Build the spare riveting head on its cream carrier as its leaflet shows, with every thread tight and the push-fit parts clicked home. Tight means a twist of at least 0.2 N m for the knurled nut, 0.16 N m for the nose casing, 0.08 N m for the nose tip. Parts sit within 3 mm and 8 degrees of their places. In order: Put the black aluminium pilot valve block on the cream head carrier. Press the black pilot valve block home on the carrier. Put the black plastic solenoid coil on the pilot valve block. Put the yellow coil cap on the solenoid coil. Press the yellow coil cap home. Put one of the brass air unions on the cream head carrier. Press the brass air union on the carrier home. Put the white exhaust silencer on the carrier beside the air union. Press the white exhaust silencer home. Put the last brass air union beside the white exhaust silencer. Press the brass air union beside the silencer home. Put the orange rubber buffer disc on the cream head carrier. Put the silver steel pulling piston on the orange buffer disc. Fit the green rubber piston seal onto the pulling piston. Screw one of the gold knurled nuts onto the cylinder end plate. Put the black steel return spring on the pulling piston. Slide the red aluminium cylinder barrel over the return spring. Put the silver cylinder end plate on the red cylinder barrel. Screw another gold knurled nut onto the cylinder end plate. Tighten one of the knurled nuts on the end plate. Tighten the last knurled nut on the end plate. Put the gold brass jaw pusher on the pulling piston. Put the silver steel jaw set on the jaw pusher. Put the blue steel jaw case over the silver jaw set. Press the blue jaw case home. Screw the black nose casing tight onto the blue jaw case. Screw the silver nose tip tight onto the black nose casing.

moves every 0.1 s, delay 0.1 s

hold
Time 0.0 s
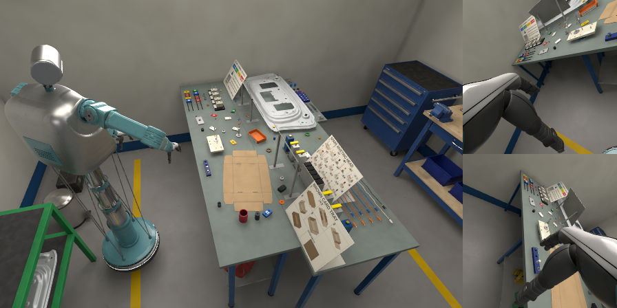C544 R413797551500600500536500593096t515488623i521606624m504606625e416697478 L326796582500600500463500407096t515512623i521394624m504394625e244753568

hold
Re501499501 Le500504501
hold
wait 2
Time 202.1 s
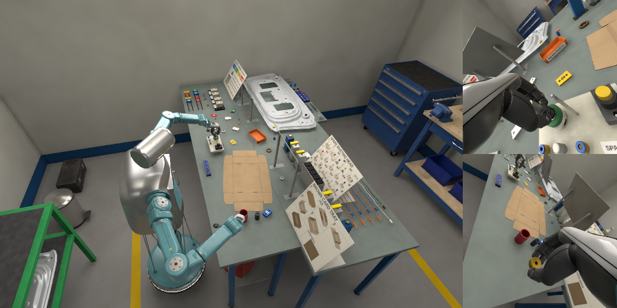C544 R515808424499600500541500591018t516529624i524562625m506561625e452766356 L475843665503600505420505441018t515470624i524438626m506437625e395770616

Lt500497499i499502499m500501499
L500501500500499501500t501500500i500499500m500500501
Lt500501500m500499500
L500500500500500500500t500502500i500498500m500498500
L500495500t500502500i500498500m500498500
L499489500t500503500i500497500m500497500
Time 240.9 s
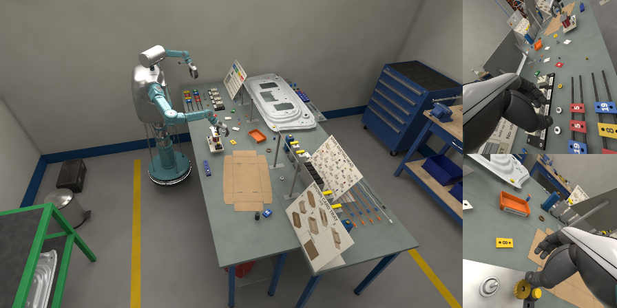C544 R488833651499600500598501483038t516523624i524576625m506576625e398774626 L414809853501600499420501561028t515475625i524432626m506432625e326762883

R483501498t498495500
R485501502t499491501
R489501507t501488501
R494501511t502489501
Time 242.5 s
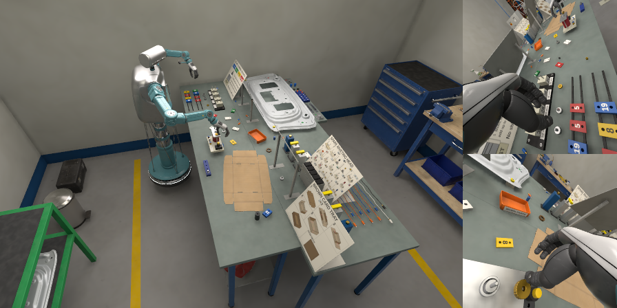C544 R488834651499600500598501483037t517524623i524576625m506576625e398774626 L414809853501600499420501561028t515475625i524432626m506432625e326762883

R484501497t496493501
R488501499t498489502
Rt500488502
Rt502489501
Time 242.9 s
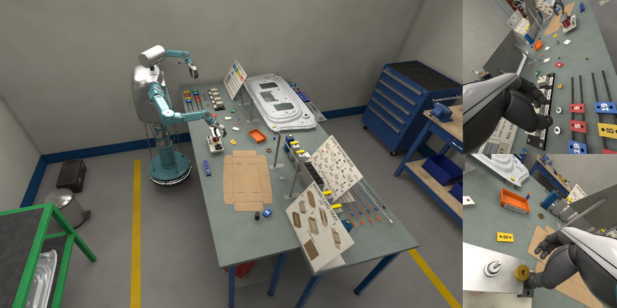C544 R484834649499600500598501483043t512518624i524576625m506576625e395772624 L414809853501600499420501561028t515475625i524432626m506432625e326762883

Rt503493500
Rt503496500
Rt503499500
R500500501t503501500
R497500503t503502500
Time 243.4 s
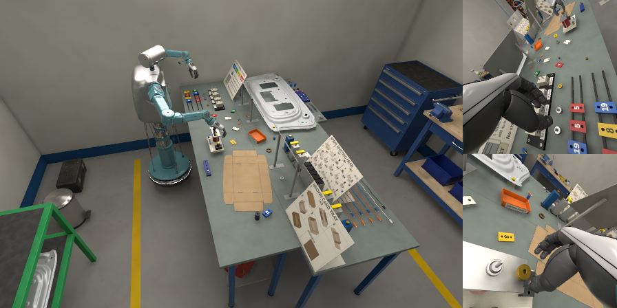C544 R484834650499600500599501483050t514511624i524576625m506576625e395772624 L414809853501600499420501561028t515475625i524432626m506432625e326762883

R495500506t504503500
R496500510t504503500
R499500512t504504500
R504500513
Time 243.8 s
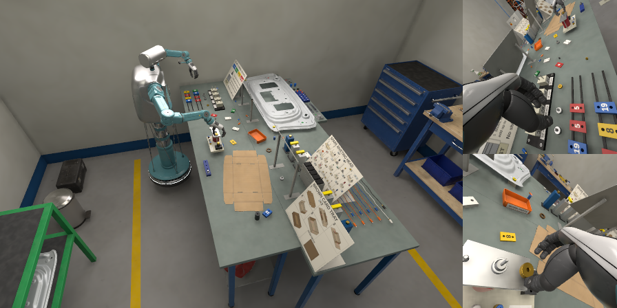C544 R482834653499600500599501483049t514512624i524576625m506576625e395772624 L414809853501600499420501561028t515475625i524432626m506432625e326762883

R509500511t505505500
R512500508t505507500
R513500504t503509500
R515500497t500510500
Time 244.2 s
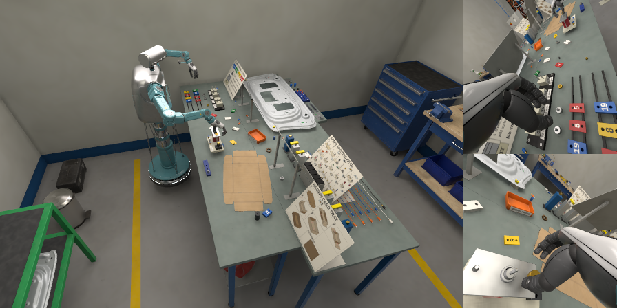C544 R486834656499600500599501483049t519512625i524576625m506576625e398775626 L414809853501600499420501561028t515475625i524432626m506432625e326762883

R514500493t498509499
R510500489t496506499
R503500488
R496500489t497498500
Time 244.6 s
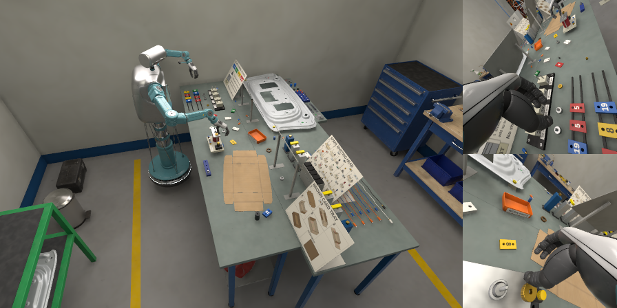C544 R490834653499600500598501483040t517521624i524576625m506576625e400776627 L414809853501600499420501561028t515475625i524432626m506432625e326762883

R491500491t498496500
R486500494
R482501497t499493501
R483502502t499490502
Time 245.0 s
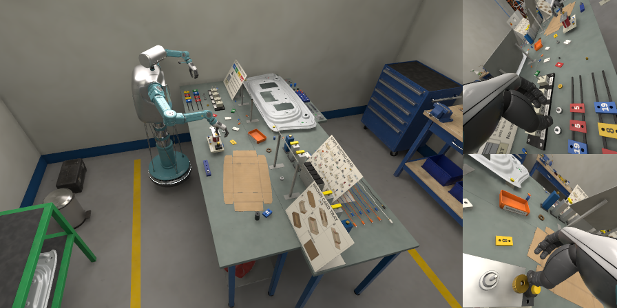C544 R487833650500600500598500483036t514525623i524576625m506576625e396772624 L415809853501600499420501561028t515475625i524432626m506432625e327762883

R488502507t501488502
R495501511t503489501
R500501513t505493500
R504500513
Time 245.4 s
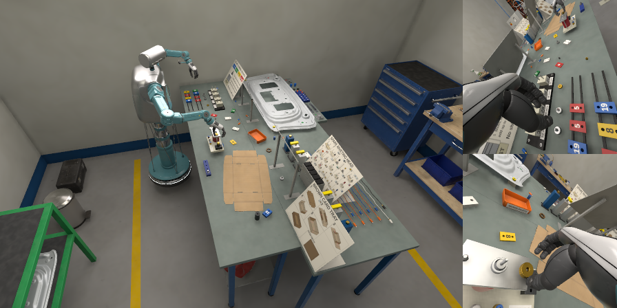C544 R482834652499600500598501483049t512512625i524576625m506576625e395772624 L414809853501600499420501561028t515475625i524432626m506432625e326762883

R507500511t504502500
R510500508t504506500
R512500504t502508500
R514500498t501510500
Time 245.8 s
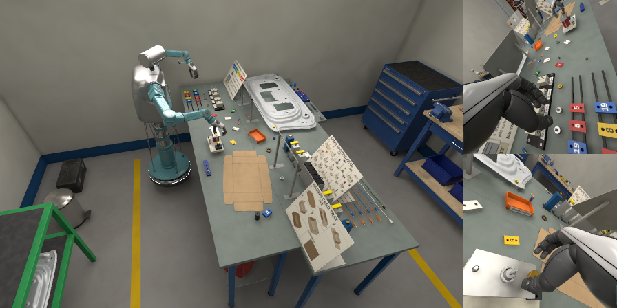C544 R485834656499600500599501483053t517508624i524576625m506576625e398775626 L414809853501600499420501561028t515475625i524432626m506432625e326762883

R515500493t499511500
R511500489t497511500
R504500487t495508499
R496500487t496503499
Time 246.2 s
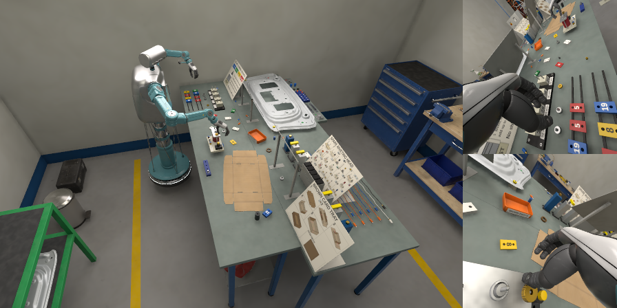C544 R490834654499600500598501483042t518520625i524576625m506576625e400776627 L415809853501600499420501561028t515475625i524432626m506432625e327762883

R490499490t498498500
R486500495t499496500
R483501498t499493501
R484502502t500490501
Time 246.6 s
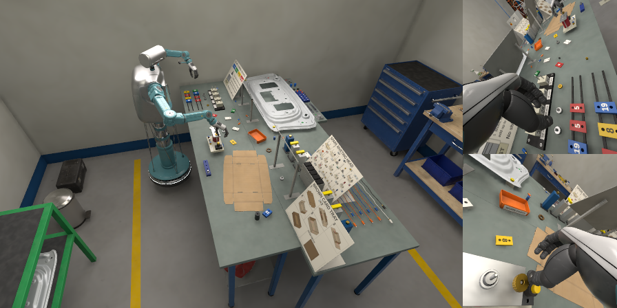C544 R486834650500600500598500483035t514526623i524576625m506576625e395773624 L415809853501600499420501561028t515475625i524432626m506432625e327762883

R488502507t502488501
R495501511t503489501
R500500513t504493501
R504500514t505497501
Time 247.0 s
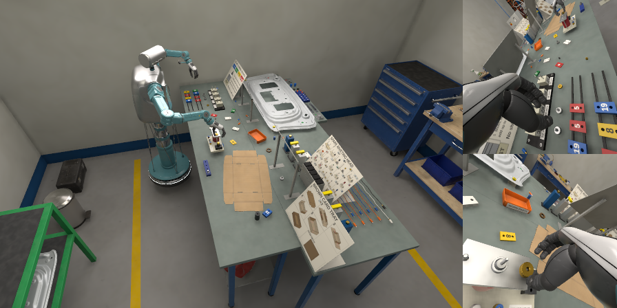C544 R482834652499600500598501483048t511513624i524576625m506576625e394772624 L414809853501600499420501561028t515475625i524432626m506432625e326762883

R508500513t506500500
R511500509t506504500
R513500505t505507500e510503506
R515500498t503510500
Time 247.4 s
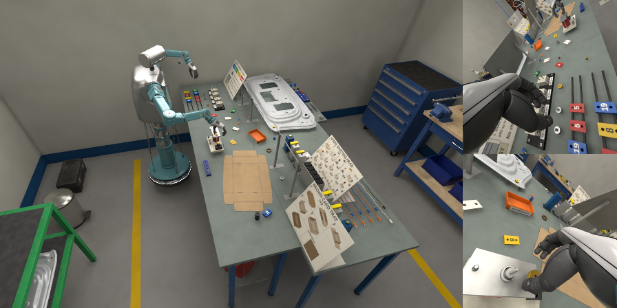C544 R485834656499600500599501483054t517507625i524576625m506576625e398774626 L414809853501600499420501561028t515475625i524432626m506432625e326762883

R515499494t500511500
R510500489t497511499
R504500487t495509499
R497500488t495505499
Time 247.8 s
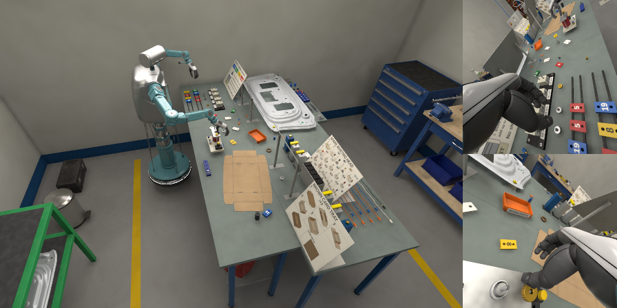C544 R490834653499600500598501483042t519519624i524576625m506576625e400775627 L414809853501600499420501561028t515475625i524432626m506432625e326762883

R491500491t495501500
R486500494t497499500
R484501497t497496501
R488501499t498492501
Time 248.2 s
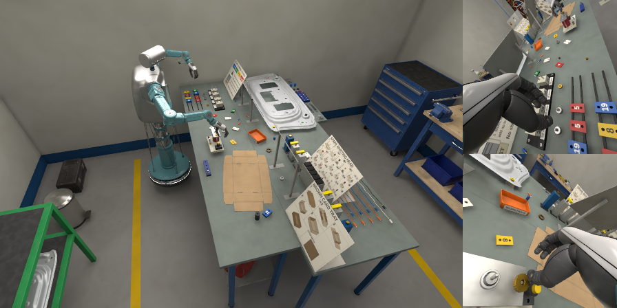C544 R486834650500600500598500483034t514527623i524576625m506576625e396772624 L415809853501600499420501561028t515475625i524432626m506432625e327762883

Rt500489501
Rt502489501
Rt503491501
Rt504494501
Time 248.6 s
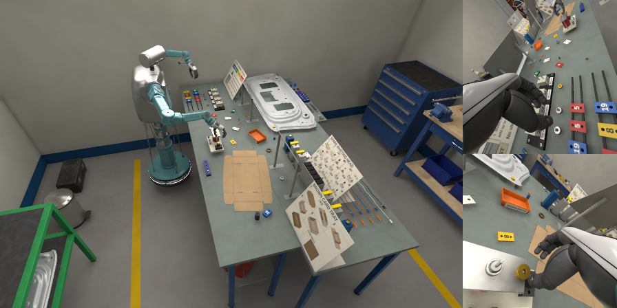C544 R484834650499600500598501483045t512517624i524576625m506576625e395772624 L414809853501600499420501561028t515475625i524432626m506432625e326762883

R498500503t504498500
R495500505t504500500
R495500507t505501500
R498500510t505502500
